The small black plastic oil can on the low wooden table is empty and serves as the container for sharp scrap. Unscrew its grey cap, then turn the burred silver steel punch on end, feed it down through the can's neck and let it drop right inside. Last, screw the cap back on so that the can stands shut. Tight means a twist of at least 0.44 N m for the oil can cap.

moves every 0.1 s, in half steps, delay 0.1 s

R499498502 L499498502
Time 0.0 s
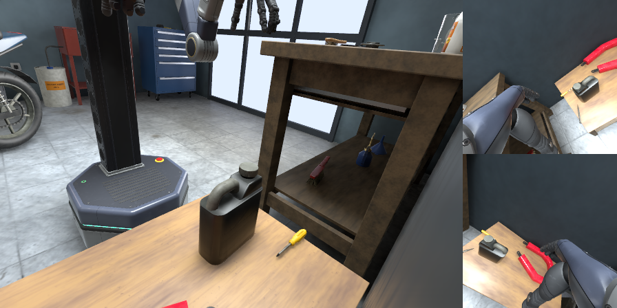C526 R455490355500600500569500427096t515488623i521606624m504606625r487607622l472604602e373484369 L510488423500600500431500573096t515512623i521394624m504394625r487393622l472396602e474504471

R499502502 L499502502
R499510502e500512500 L499510502e500512500
R499522502e501522498 L499522502e501524498
R499530502e503532499 L499532502e501534498
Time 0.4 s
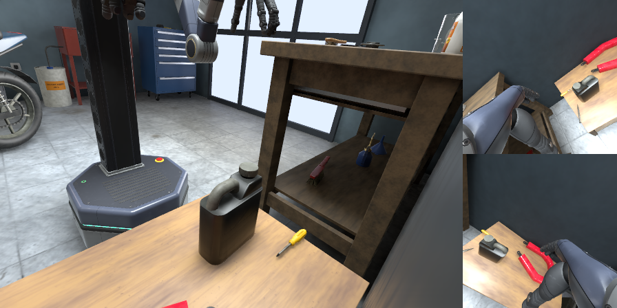C526 R455493355500600500569500427096t515488623i521606624m504606625r487607622l472604602e373487369 L510491423500600500431500573096t515512623i521394624m504394625r487393622l472396602e474507471

R499538502e502540501 L499540502e499540502
R499548502e498546504 L499548502e495546507
R499548502e498546504 L499546502e496544505
R499542502e499542502 L499542502e498542504
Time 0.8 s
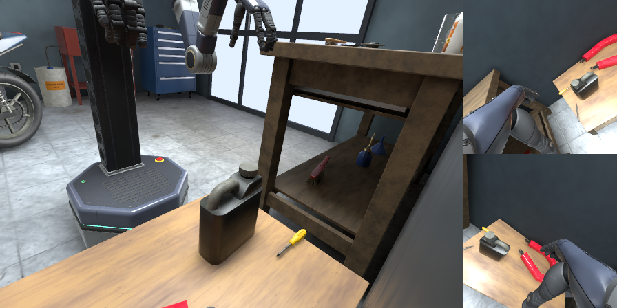C526 R455502355500600500569500427096t515488623i521606624m504606625r487607622l472604602e373494370 L510500423500600500431500573096t515512623i521394624m504394625r487393622l472396602e473514472

R499536502e500538500 L499538502e500538500
R499536502e500538500 L499536502e500538500
R499536502e501538498 L499536502e501538498
R499538502e501540498 L499538502e501540498
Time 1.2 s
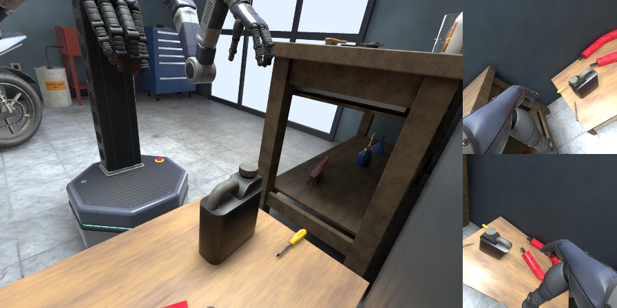C526 R455512355500600500569500427096t515488623i521606624m504606625r487607622l472604602e373505370 L510510423500600500431500573096t515512623i521394624m504394625r487393622l472396602e473525472

R499540502e502542501 L499540502e500540500
R499536502e502540501 L499536502e500538500
R499536502e500538500 L499536502e500538500
R499536502e501536498 L499536502e501538498
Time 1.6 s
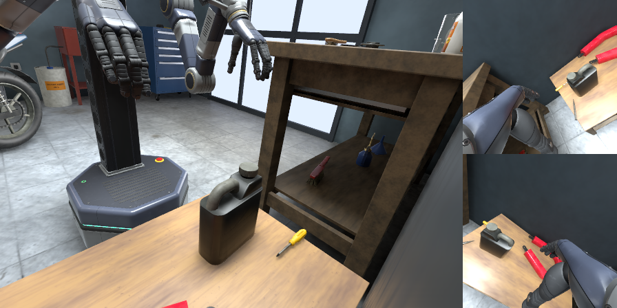C526 R455520355500600500569500427096t515488623i521606624m504606625r487607622l472604602e373514370 L510518423500600500431500573096t515512623i521394624m504394625r487393622l472396602e473534472

R499540502e500540500 L499540502e500540500
R499538502e500540500 L499540502e500540500
R499538502e500540500 L499538502e500540500
R499536502e500538500 L499536502e502538501
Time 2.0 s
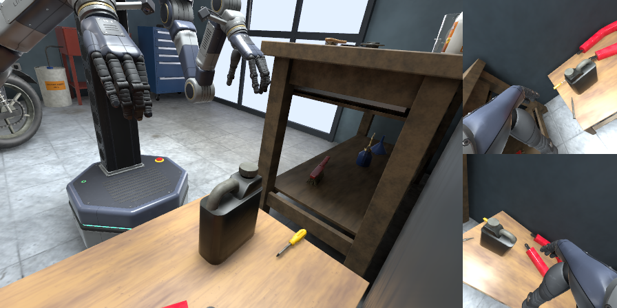C526 R455529355500600500569500427096t515488623i521606624m504606625r487607622l472604602e373523370 L510527423500600500431500573096t515512623i521394624m504394625r487393622l472396602e473543472

R499534502e501536498 L499534502e503536499
R500536500e501538498 L499536502e501538498
R500534500e503538499 L500534500e502538496
R499526502e504532495 L500526500e506532492
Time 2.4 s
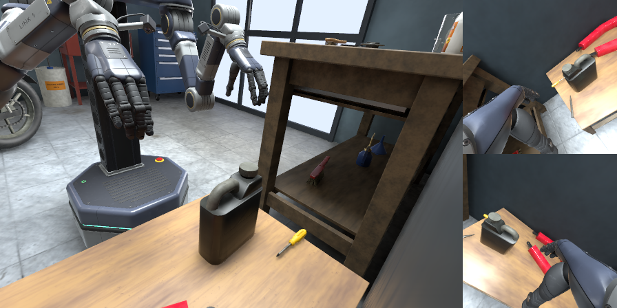C526 R455538355500600500569500427096t515488623i521606624m504606625r487607622l472604602e373531370 L510536423500600500431500573096t515512623i521394624m504394625r487393622l472396602e473552472

R499514502e504520495 L499514502e505520493
hold
hold
hold
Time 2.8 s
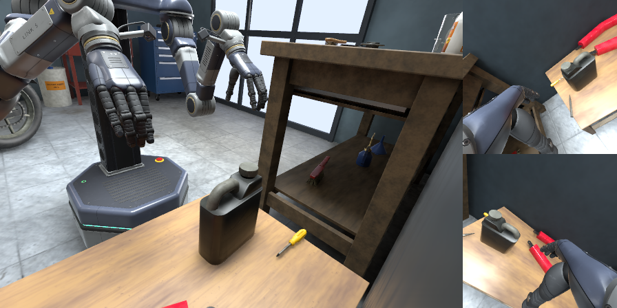C526 R455539355500600500569500427096t515488623i521606624m504606625r487607622l472604602e374534369 L510537423500600500431500573096t515512623i521394624m504394625r487393622l472396602e474554471

hold
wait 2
Lr500504501
Li501500500m501500500r500524499l501512505
Li502500500m502500500r501558481l504543504
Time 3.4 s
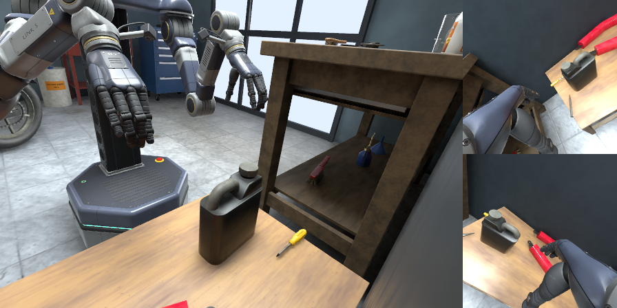C526 R455540355500600500569500427096t515488623i521606624m504606625r487607622l472604602e374534369 L510537423500600500431500573096t515512623i521394624m504394625r488402623l472399604e474554471

Li502500500r502558455l507562480
Lr502535452l505548456
Lr501509470l502520458
Lr501501490l500501479
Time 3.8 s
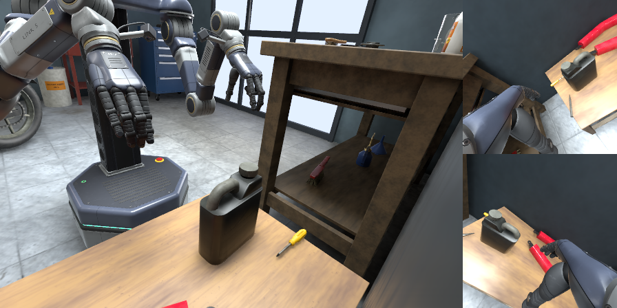C526 R455540355500600500569500427096t515488623i521606624m504606625r487607622l472604602e374534369 L510538423500600500431500573096t515512623i523394624m506394625r489460573l478463568e474554471

Ll501499495
R503502499501500498500 L502502494500504500500t500495501i500509501m500506500r500500495l501499497
R514510488508500492500 L512510477500516500500t500488501i500515501m500512500
R527520477514498487500 L523520455500528500500t500488501i501513500m500512500l500500498
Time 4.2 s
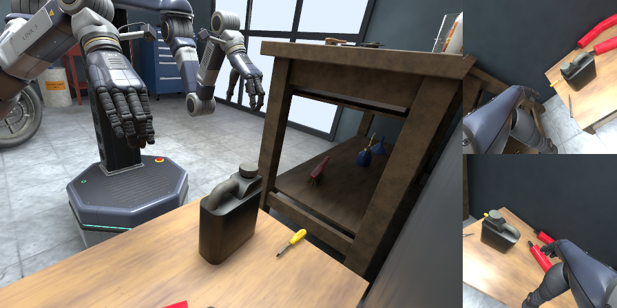C526 R456540355501600501569500427096t515488623i521606624m504606625r487607622l472604602e374534370 L511538421500600500433500575095t515509624i523401625m506398625r490460568l479461561e474554471

R540530467519496482500 L531528437500538500500t500488500i501504500m500511500l500500499
R546534463520496478500 L534530423498546499500t500495500i500503500m500505500
R548536459521498476500 L533528416498550499500m500501500
R550538458523498475500 L528524414498550499500t500491500i500507500m500504500r500499499l500500499
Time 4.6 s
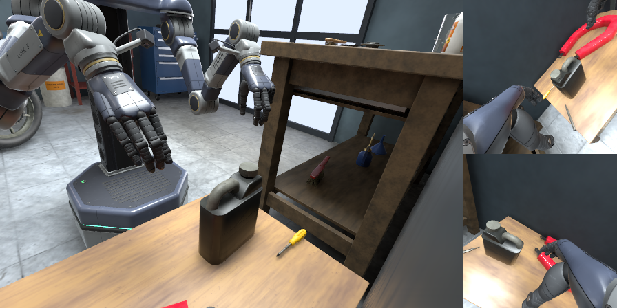C526 R467548346517597519571501429096t515488623i521606624m504606625r487607622l472604602e375539373 L519545404500600501464499593071t515496624i524411625m506410625r490460566l479461560e479550468

R550538458523498475500 L518518410496550498500t500498500i500501500m500501500r500499500l501500500
R549540460523498475500e520504504 L507510407496550500500m500501500
R552542463523498475500e524500504 L494502406498548499500
R551542467522498474500 L482496408498548499500
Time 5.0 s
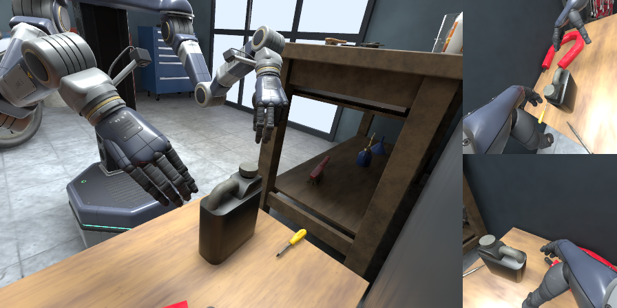C526 R480557338533587537573502431096t515488623i521606624m504606625r487607622l472604602e380540374 L521548383500600501501499600067t515494624i524412625m506411625r490460566l479461560e485538459

R547544481521498476500 L477496410498548499500
R542544492520498478500 L478502419496546498500
R532536502517498481500 L483518447496538498500
R521526511512500488500 L489528474498526499500
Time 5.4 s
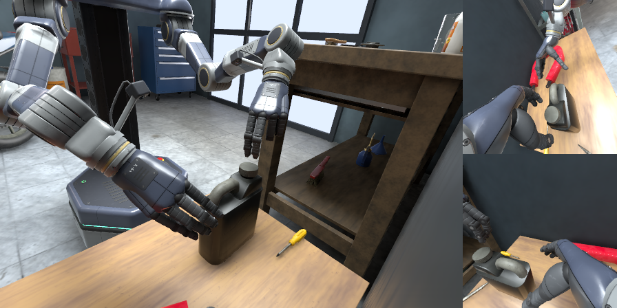C526 R489566336545573551574501433096t515488623i521606624m504606625r487607622l472604602e387540377 L517550366500600501535499594068t515494624i524412625m506411625r490460566l479461560e488522450

R511514511505500493500 L495518491498512499500
L498504499
R499498502
hold
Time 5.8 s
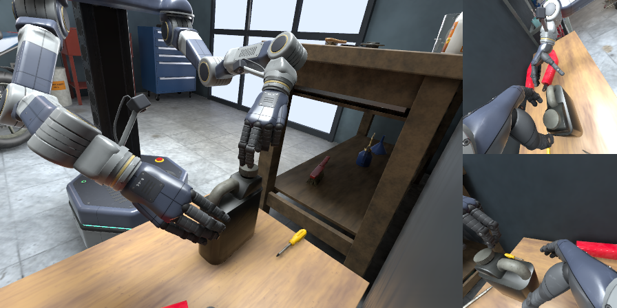C526 R491568337547571553575500433096t515488623i521606624m504606625r487607622l472604602e388541378 L516553365500600500539500592068t515494624i524412625m506411625r490460566l479461560e488520449

hold
hold
R499496502 L498498504
R498494504 L498498506
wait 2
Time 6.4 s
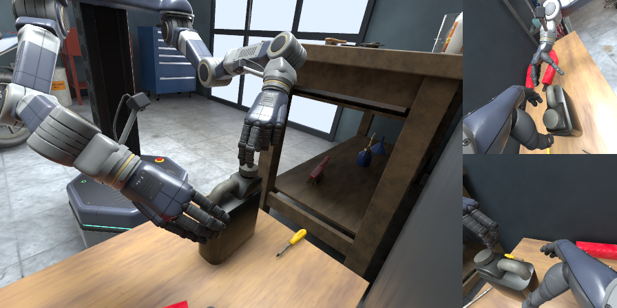C526 R491568337547571553574500433096t515488623i521606624m504606625r487607622l472604602e388541378 L516553365500600500539500592068t515494624i524412625m506411625r490460566l479461560e488521449

R503502503 L499498502
R513516516
R523532527
R525540532
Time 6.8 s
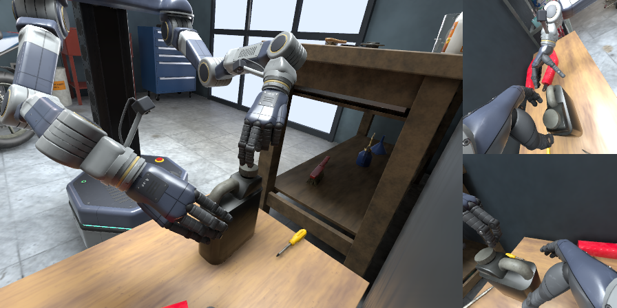C526 R493570339547571553575500433096t515488623i521606624m504606625r487607622l472604602e389542379 L516553365500600500539500592068t515494624i524412625m506411625r490460566l479461560e488521449

R525540532
R520530526
R514520519
R509512510
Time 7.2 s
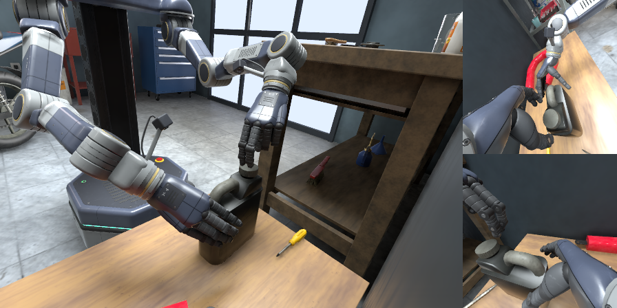C526 R498578345547571553575500433096t515488623i521606624m504606625r487607622l472604602e392545382 L516553365500600500539500592068t515494624i524412625m506411625r490460566l479461560e488521449

R506506507
hold
R499498502
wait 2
Rt500508501i500492501m500492500r500492500l500494503
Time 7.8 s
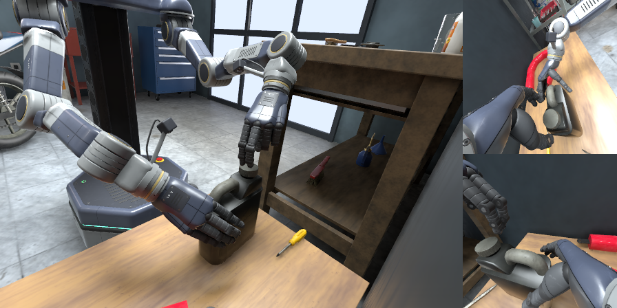C526 R499580346547571553575500433096t515488623i521606624m504606625r487607622l472604602e393545383 L516553365500600500539500592068t515494624i524412625m506411625r490460566l479461560e488521449

Rt500512501i500488501m500488500r500488500l500491505
Rt500513501i500487500m500488500r500488500
Rt500512500i500489500m500488500r500488500l501494503
Rt500512500i500488500m500488500r500488500l501491503
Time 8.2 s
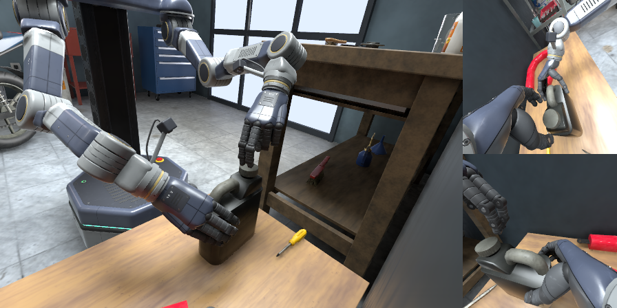C526 R499580346547571553574500433073t515503624i521590625m504592625r488592622l472595607e392545383 L516553365500600500539500592068t515494624i524412625m506411625r490460566l479461560e488521449

Rt500512500i500489500m500488500r500488500l500489502
Rt500508500i500497500m500500499r500499500l500494501
Rt501527498i500490500m500498500r500498500
Rt502544492i499482499m500493499r500496500
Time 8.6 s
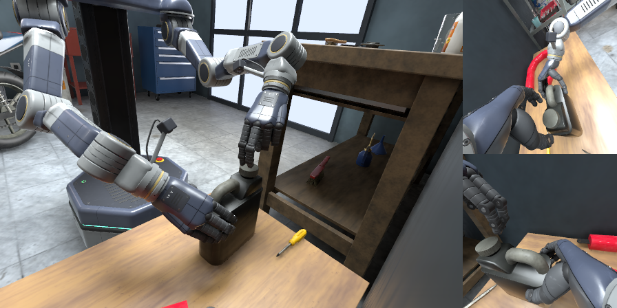C526 R499580346547571553574500433066t515505624i521586625m504587625r487586622l473585610e392545383 L516553365500600500539500592068t515494624i524412625m506411625r490460566l479461560e488521449

Rt503546489i499477497m500489498
R499502502t503545488i499474496m500486497l500498500
R499506502i500473496m501486498
R499510502t502544488
